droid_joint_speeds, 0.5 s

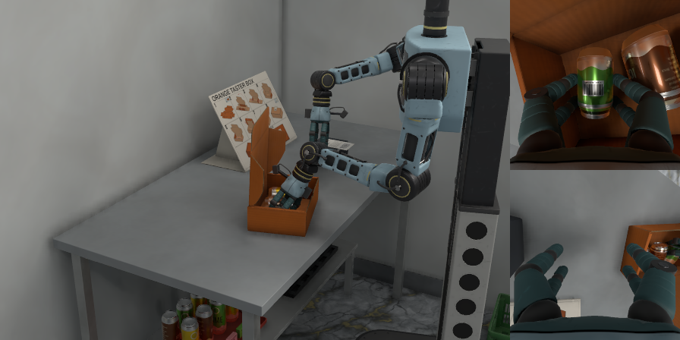R joints 21 69 -41 115 77 -73 -56, 385 -268 136, 0 26 -97, -1 97 26, 86, tips 19 -51 131, 19 51 131, -19 51 131, -19 -51 131. L joints -2 -6 -29 93 -25 -75 103, 455 71 33, 45 12 -89, -23 -94 -24, 43, tips 19 30 131, 19 -30 131, -19 -29 131, -19 30 131. Torso joints 793. Base. Camera 127 1829 922, 21 -90 -38, -98 -22 0

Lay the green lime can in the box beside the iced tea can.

[0.00, 0.00, 0.00, 0.00, 0.00, 0.00, 0.00, 0.22, 0.000, 0.000, 0.000, 0.000, 0.000, 0.000, 0.000, 0.000, 0.000, 0.000, 0.000, 0.000, 0.03, -0.03, -0.07, -0.07, -0.16, -0.08, 0.05, 0.54, 0.000, 0.031, 0.005, 0.000, -0.045, 0.010, 0.000, -0.043, 0.010, 0.000, 0.042, 0.007, 0.000, 0.000, 0.000, 0.000]
